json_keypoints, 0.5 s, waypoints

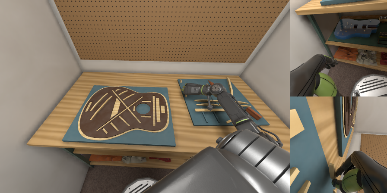R 455 -571 901, 67 -38 -64, 50 87 0, 1, tips 15 32 125, 16 53 126, 6 44 74, -10 40 66, -21 39 60. L 146 220 773, -8 -38 -92, -98 -13 14, 96, tips 15 12 123, 21 -106 124, 4 -106 125, -13 -107 122, -28 -104 102. Base. Head -29 46. Camera 90 -40 1435, 61 -33 -72, -48 -88 0
{"right": {"points": [374.8, -524.8, 978.2, 449.4, -580.0, 901.5, 459.8, -561.9, 901.4], "thumb": [14.6, 32.5, 125.2], "index": [16.3, 52.9, 125.9], "middle": [6.1, 43.9, 74.0], "ring": [-9.5, 40.1, 65.8], "little": [-21.0, 38.8, 59.6]}, "left": {"points": [155.4, 265.3, 883.6, 88.7, 212.4, 781.1, 202.5, 227.6, 764.8], "thumb": [15.0, 12.0, 123.1], "index": [21.1, -105.7, 124.2], "middle": [4.0, -106.2, 125.3], "ring": [-12.5, -106.9, 121.6], "little": [-28.1, -104.4, 102.2]}, "base": [0.0, 0.0, 0.000], "head": [-0.500, 0.798]}

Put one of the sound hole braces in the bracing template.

{"right": {"points": [374.8, -524.0, 1043.3, 449.6, -578.8, 966.5, 459.6, -561.5, 966.5], "thumb": [16.5, 40.9, 121.9], "index": [17.1, 47.6, 123.4], "middle": [6.1, 43.9, 69.2], "ring": [-9.5, 40.1, 60.9], "little": [-20.0, 39.9, 54.1]}, "left": {"points": [155.5, 265.4, 883.6, 88.7, 212.5, 781.1, 202.6, 227.7, 764.8]}, "head": [-0.498, 0.797]}
